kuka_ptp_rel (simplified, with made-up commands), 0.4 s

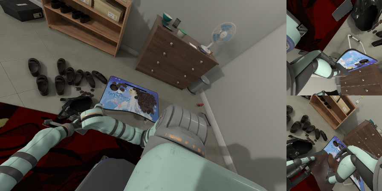R joints 17 14 -14 126 20 -135 129, 431 -270 480, 0 0 -100, 41 -91 0, 21, tips 14 16 90, 14 63 91, 5 36 60. L joints 75 5 -80 53 128 -26 134, 470 -243 436, 18 -98 3, 44 11 89, 0, tips 13 -33 104, 18 -41 105, 3 -44 105. Torso joints 14. Camera 285 -76 1066, 1 -68 -73, -76 -48 44

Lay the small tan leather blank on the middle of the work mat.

R: PTP_REL {A1 -0.15, A2 0.26, A3 -0.66, A4 -0.90, A5 -0.68, A6 1.13, A7 0.38}
R: GRIP(19.3)
